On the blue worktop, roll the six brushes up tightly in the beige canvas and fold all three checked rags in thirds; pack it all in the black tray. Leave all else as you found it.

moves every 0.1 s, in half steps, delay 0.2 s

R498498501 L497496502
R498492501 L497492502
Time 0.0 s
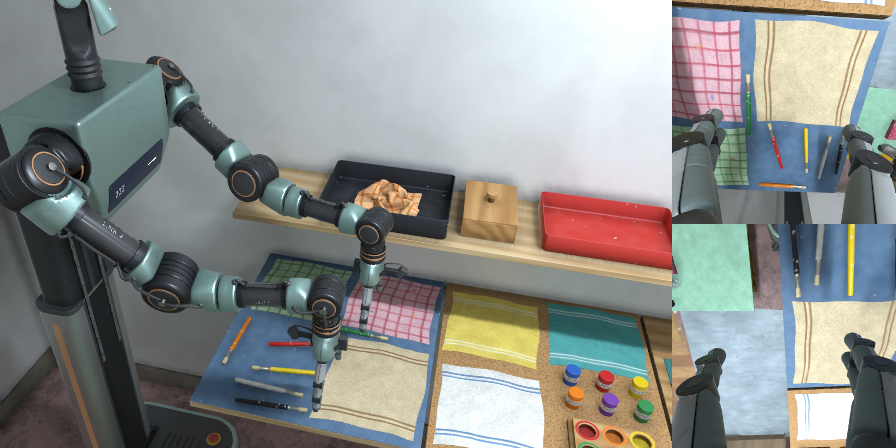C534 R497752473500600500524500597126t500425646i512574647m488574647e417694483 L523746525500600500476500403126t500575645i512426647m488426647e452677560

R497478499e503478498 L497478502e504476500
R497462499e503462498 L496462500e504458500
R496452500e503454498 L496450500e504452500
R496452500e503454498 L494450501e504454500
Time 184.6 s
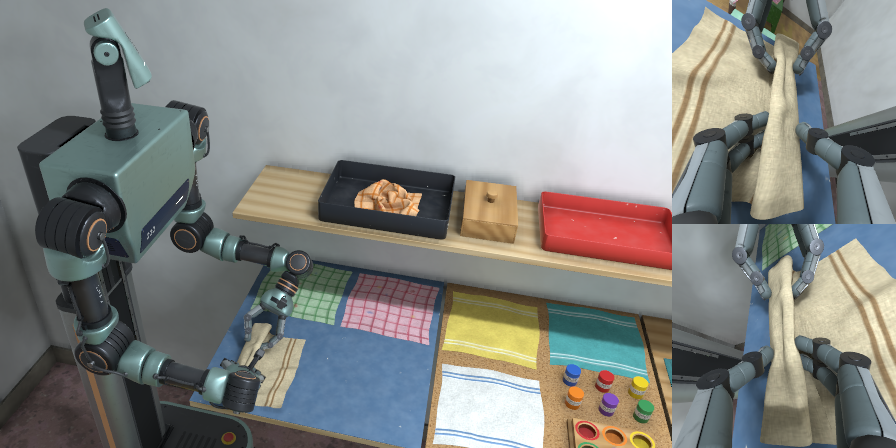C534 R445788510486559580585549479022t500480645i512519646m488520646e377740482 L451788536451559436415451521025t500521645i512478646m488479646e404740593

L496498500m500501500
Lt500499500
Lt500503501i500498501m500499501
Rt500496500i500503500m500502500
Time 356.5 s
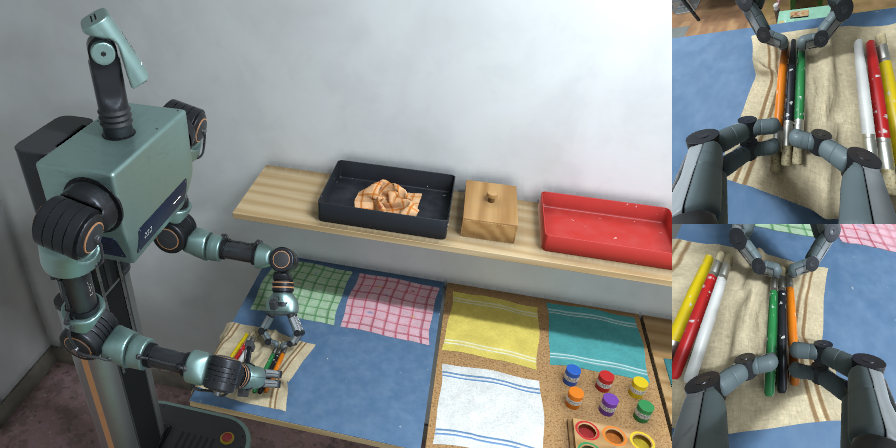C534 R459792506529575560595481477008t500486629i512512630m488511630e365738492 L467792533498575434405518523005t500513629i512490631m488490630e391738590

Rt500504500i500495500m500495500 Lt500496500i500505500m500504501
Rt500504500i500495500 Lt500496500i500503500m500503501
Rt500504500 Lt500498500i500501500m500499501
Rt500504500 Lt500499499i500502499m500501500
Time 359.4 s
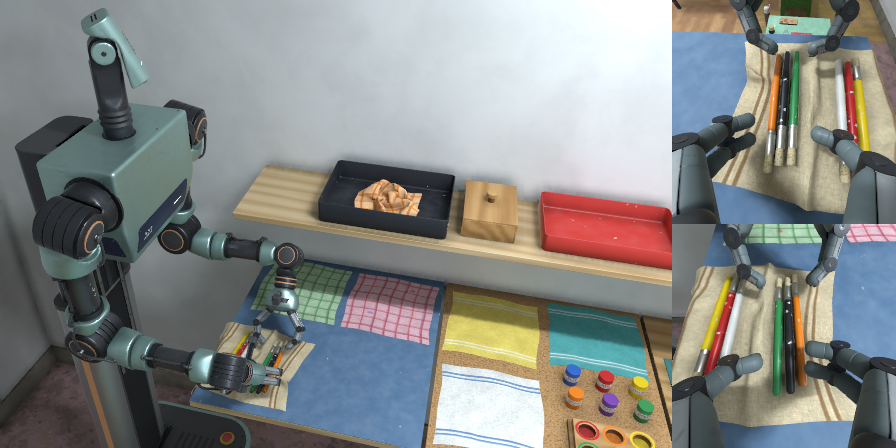C534 R456788507519574564597496476040t500471630i512528631m488528631e368739490 L464788533487575435403503524084t500550644i512449646m488449646e395739589

Lt500508499i500493499m500493499
hold
Li500499500
Rt500497504i500504504m500504504
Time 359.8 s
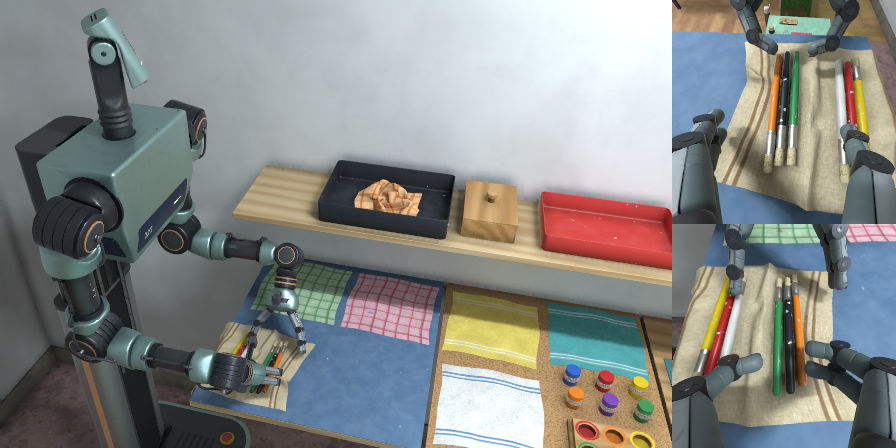C534 R456788507519574564597496476040t500471630i512528631m488528631e368739490 L464788533487575435403504524126t500575646i512427647m488427647e395739589

Rt500487511i500516512m500516512
Rt500468517i500533516m500533516
Rt500461512i500535512m500535512
Rt500471505i500529504m500529504
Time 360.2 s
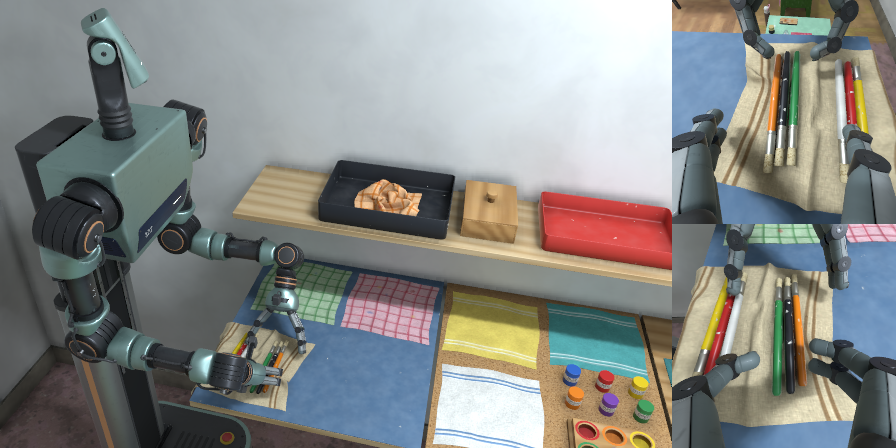C534 R456788507519574564597496476070t500457641i512544643m488544643e368739490 L464788533487575435403504524126t500575646i512426647m488427647e395739589

Rt500484499
Rt500493499i500507499m500507499
hold
Rm500501500
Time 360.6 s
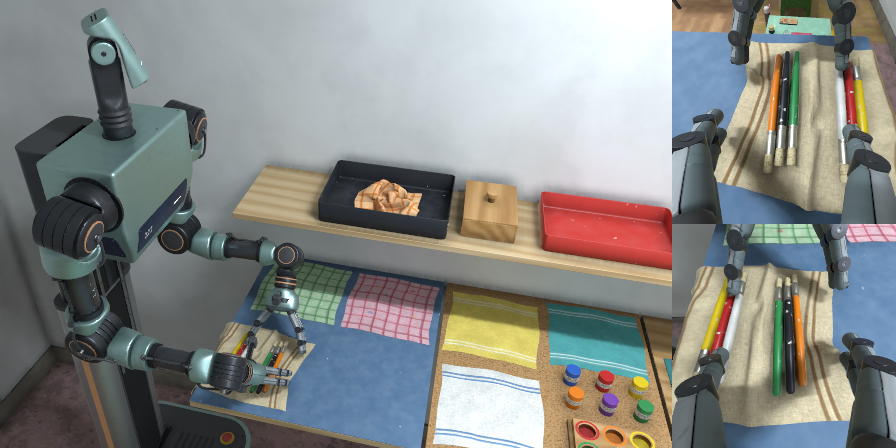C534 R456788507519574564597496476126t500425646i512574647m488573647e368739490 L464788533487575435403504524126t500575646i512426647m488427647e395739589

R492500502501500502500 L490500503499500503500
R486502504501500506500 L481500504501500506500
R481502504502500508500 L478502506502500508500
R481502507501500506500 L477502504501500506500
R482502506501500506500 L478502506501500506500
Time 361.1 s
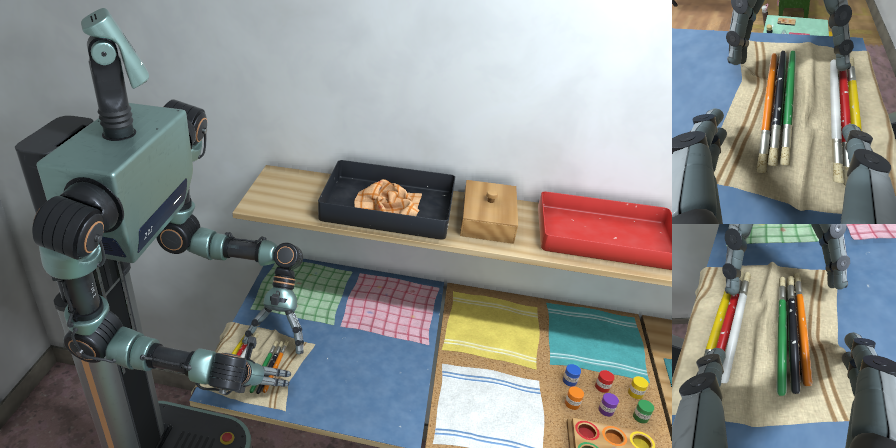C534 R453789508516574565597500476126t500425646i512574647m488574647e368739490 L461788534484574435403500524126t500575646i512426647m488427647e393739590

R484500505501500506500 L480502505501500506500
R483502503 L484502505
R484502505500500504500 L484500505500500504500
R484500505 L484500505
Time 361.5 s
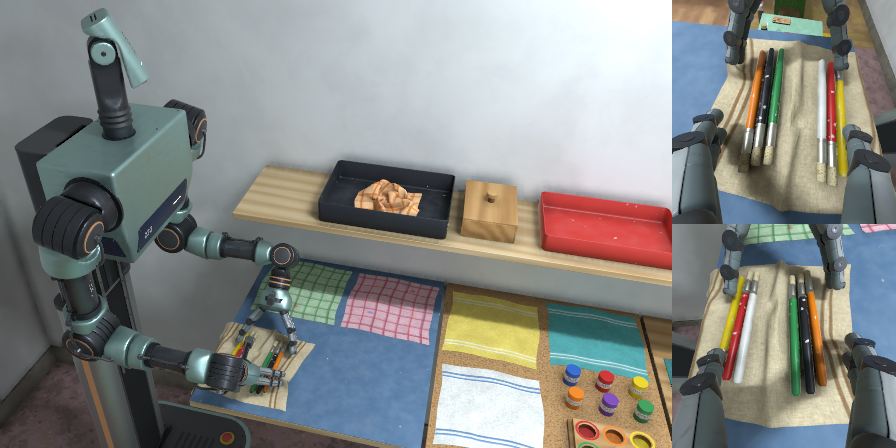C534 R450789509513574566597504476126t500425646i512574647m488574647e366738491 L457789535481574436403496524126t500575646i512426647m488427647e391738590

R487500505501500502500 L487500505501500502500
R487500505 L489500504
R486498504 L486500504
R486498504 L486498504
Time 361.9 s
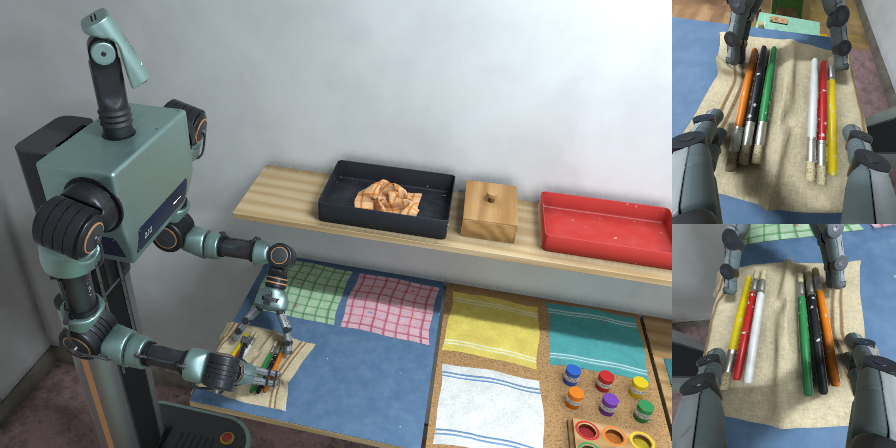C534 R447790510512574566597506476126t500425646i512574647m488574647e364738492 L454790536480574436403494524126t500575646i512426647m488427647e389738591

R486498504 L486498504
R487498505 L486498504
R487500505 L487498505
R486500504 L487500505
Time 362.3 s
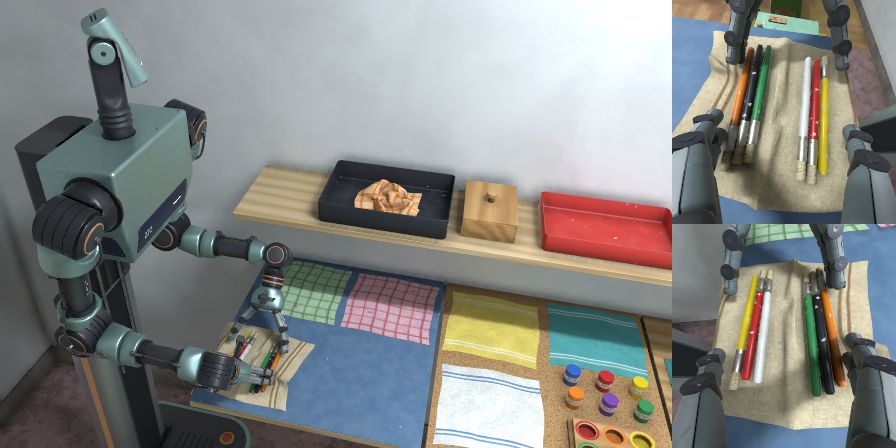C534 R444789511512574566597506476126t500425646i512574647m488574647e362737493 L452790536480574436403494523126t500575646i512426647m488426647e386737591

R486498504 L487500505
R486498504 L488498503
R487498505 L488498503
R490500503
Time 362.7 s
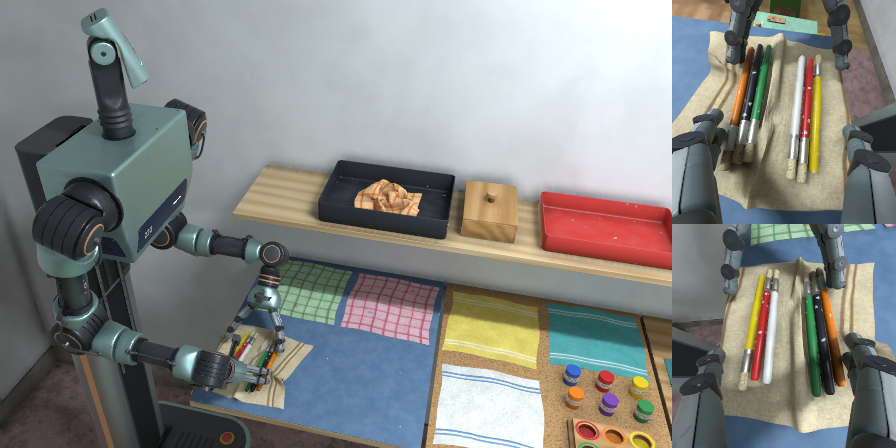C534 R442790512512574566597506476126t500425646i512574647m488574647e359737494 L449790537480574436403494524126t500575646i512426647m488426647e384737592

L497500502
hold
hold
R501496502503500498500 L502494499499500498500
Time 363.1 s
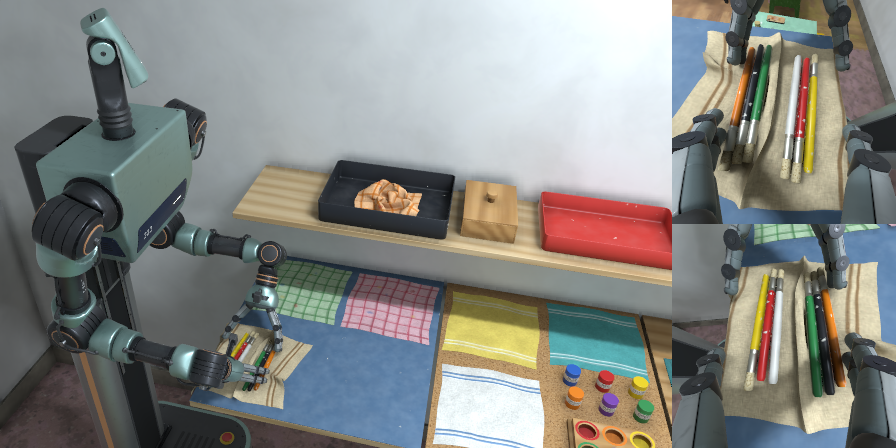C534 R441790512512574566597506476126t500425646i512574647m488574647e358736495 L448790538480574436403494524126t500575646i512426647m488426647e383737592

R502492503507500496500 L505492497497500495500
R505492504510500497500 L509492495496500493500
R504496507510500497500 L510494494495500496500
R505498509510500497500 L513496490495500499500
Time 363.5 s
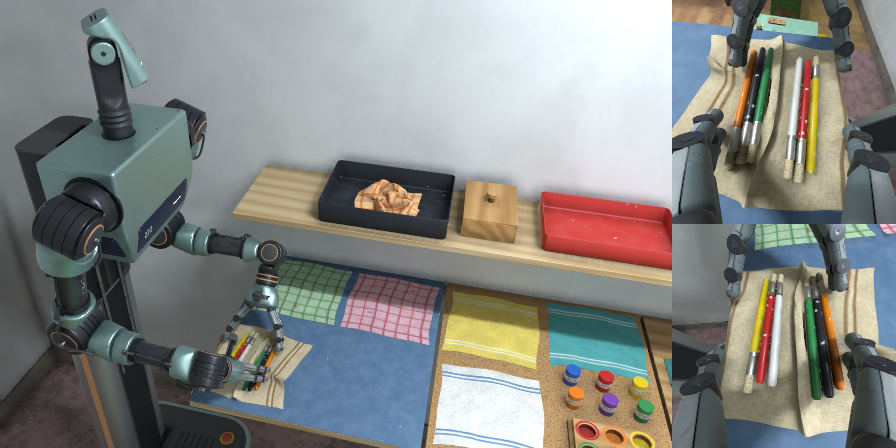C534 R441789513513571569597506476126t500425646i512574647m488574647e358737493 L449789537482574435403497524126t500575646i512426647m488426647e383737592

R505498513511502496500 L514498488496500500500
R504500519516502495500 L514500485494500501500
R503500521518500494500 L516500484494500501500
R506500522518500494500 L516500484494500501500
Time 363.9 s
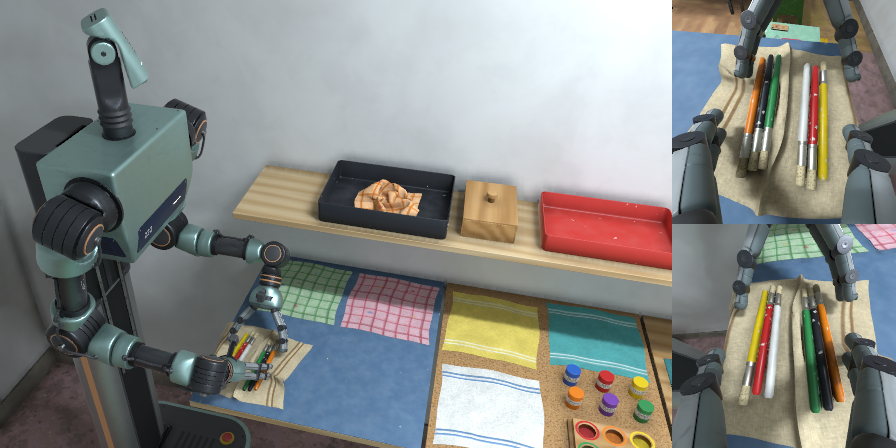C534 R443788516515564575597505476126t500425646i512574647m488574647e358737492 L453788534482571432403498524126t500575646i512426647m488426647e386737592

R506500522518500494500 L513500483492500502500
R504500523516502495500 L511500487494500501500
R505500520513502495500 L507500492
R502500515510500497500 L501500495498500501500
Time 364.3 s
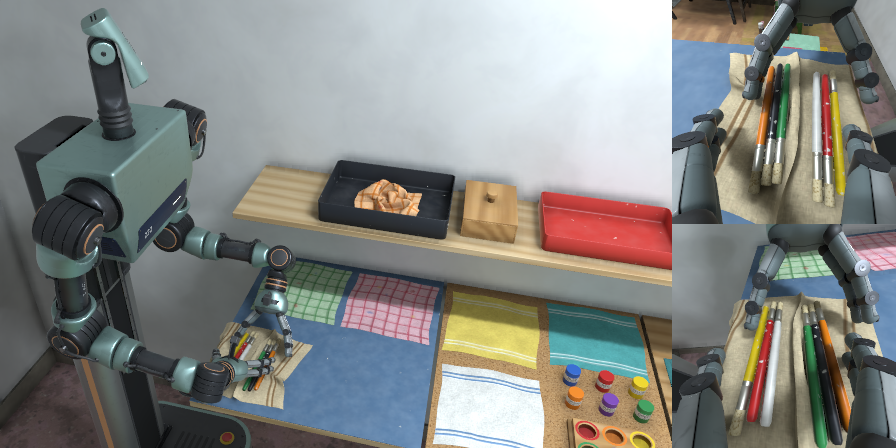C534 R444789521518553583597504476126t500425646i512574647m488574647e359737492 L456789531481567429403498524126t500575646i512426647m488426647e390738591

R502498511506500499500 L501502497499500503500
R500500507 L500504500500500504500
R499500505 L500506500501500506500
R498502504501500502500 L500506500503500505500
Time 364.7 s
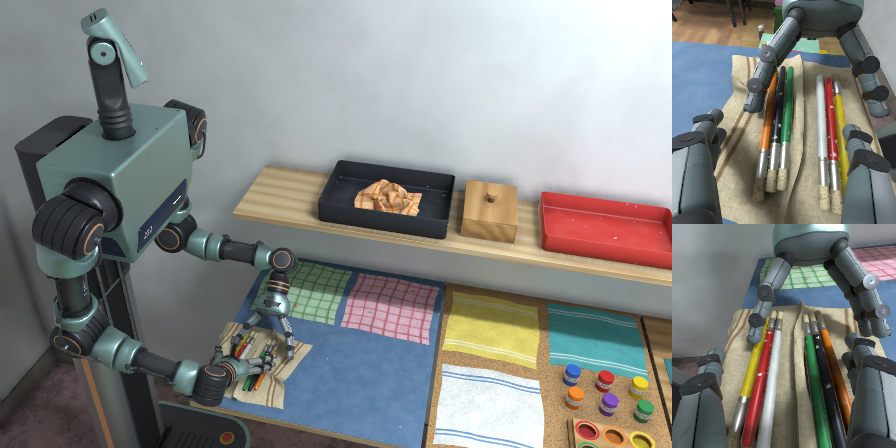C534 R445789523519549585597504476126t500425646i512574647m488574647e360737492 L456789530479567428403496524126t500575646i512426647m488426647e392739590

R497502502 L500504500503500505500
R496502500501500502500
hold
hold
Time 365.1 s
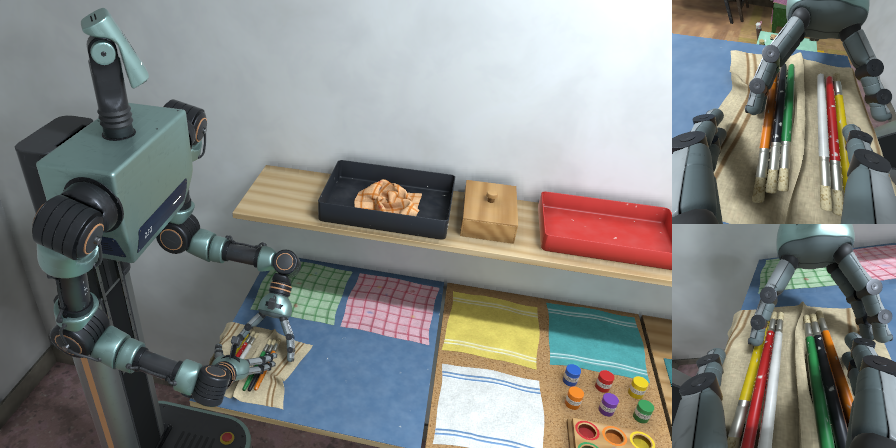C534 R444789524518548586597506476126t500425646i512574647m488574647e360737492 L457790530477567429403493524126t500575646i512426647m488426647e394739590

R498498501 L500502500
L502502499
R497500502 L504500500m500499500
L506500499
L510500497
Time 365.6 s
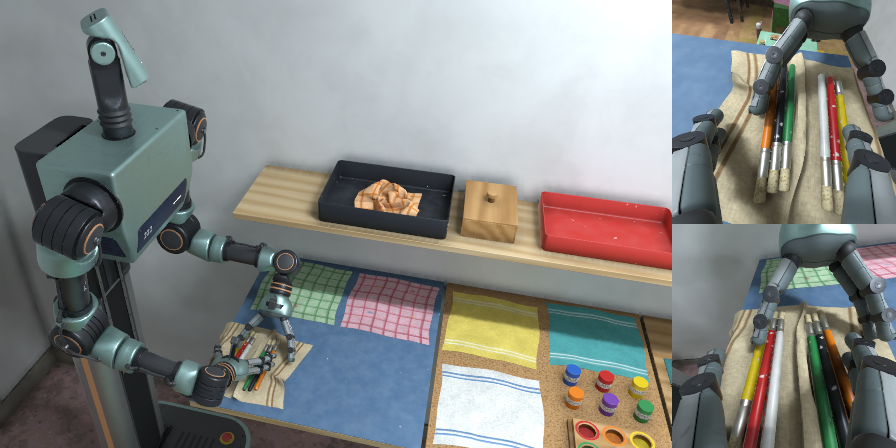C534 R444789524518548586597506476126t500425646i512574647m488574647e360737492 L457790529477567429403493524126t500575646i512426647m488426647e395739590

L512502497
R497498499 L512502497
hold
hold
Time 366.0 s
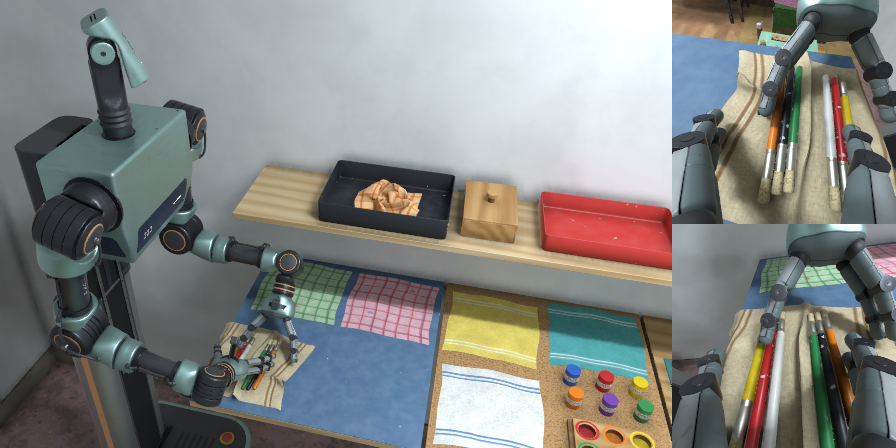C534 R444789524518548586597506476126t500425646i512574647m488574647e360737493 L460790529477567429403493524126t500575646i512426647m488427647e397739589

hold
Lm500498499
hold
hold
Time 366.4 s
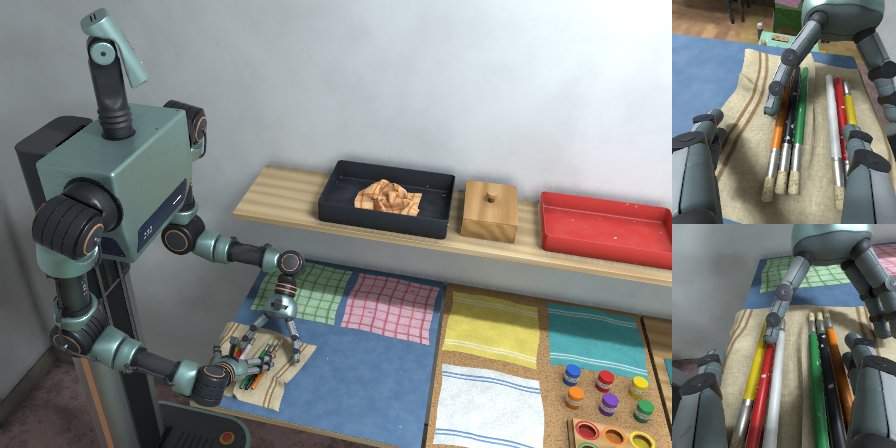C534 R444789524518548586597506476126t500425646i512574647m488574647e360737492 L460790529477567429403493524126t500575646i512426647m488426647e397739589

hold
L500500500
hold
hold
